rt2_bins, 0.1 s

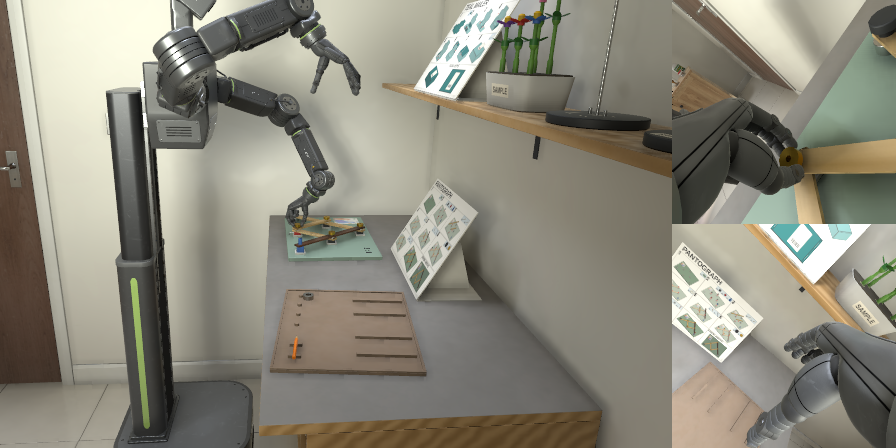R 450 -331 581, 0 0 -100, 100 0 0, 81, tips 13 -10 103, 18 89 104, 3 90 105, -11 90 102, -24 88 86. L 393 259 61, 0 0 -100, 94 -35 0, 16, tips 14 -24 104, 20 -52 105, 5 -54 105, -9 -36 47, -18 -35 43. Base. Camera 304 -1621 657, 12 95 -30, 99 -11 3

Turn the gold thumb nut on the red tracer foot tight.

0 128 128 128 128 128 128 0 128 128 128 128 128 128 128 128 128 128 128 128 128 128 128 128 128 128 128 128 128 249 128 128 128 128 128 128 128 128 128 128 128 128 128 128 128 128 128 128
